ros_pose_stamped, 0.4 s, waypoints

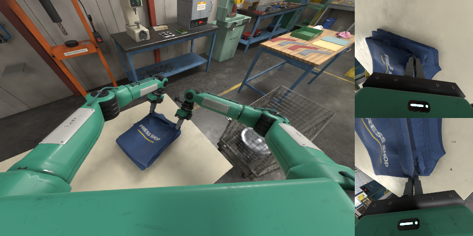R 534 -28 893, -41 39 -83, 60 -57 -56, 4. L 683 143 886, -38 35 -85, 62 -59 -52, 5. Base. Head -3 52. Camera 132 -4 1495, 62 -3 -79, -5 -100 0
right_pose: {position: {x: 0.5344, y: -0.0283, z: 0.8929}, orientation: {x: -0.878, y: -0.378, z: 0.114, w: 0.272}}
right_gripper: {position: 0.0042}
left_pose: {position: {x: 0.6827, y: 0.1426, z: 0.8864}, orientation: {x: -0.884, y: -0.380, z: 0.110, w: 0.247}}
left_gripper: {position: 0.0045}
base: {forward: 0.0000, left: 0.0000, turn_left: 0.000}
head: {pan: -0.050, tilt: 0.900}

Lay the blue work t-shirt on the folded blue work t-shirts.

right_pose: {position: {x: 0.5350, y: -0.0287, z: 0.8921}, orientation: {x: -0.878, y: -0.378, z: 0.114, w: 0.272}}
right_gripper: {position: 0.0352}
left_pose: {position: {x: 0.6835, y: 0.1431, z: 0.8861}, orientation: {x: -0.884, y: -0.380, z: 0.109, w: 0.247}}
left_gripper: {position: 0.0345}
base: {forward: 0.0001, left: -0.0001, turn_left: 0.000}
head: {pan: -0.052, tilt: 0.899}
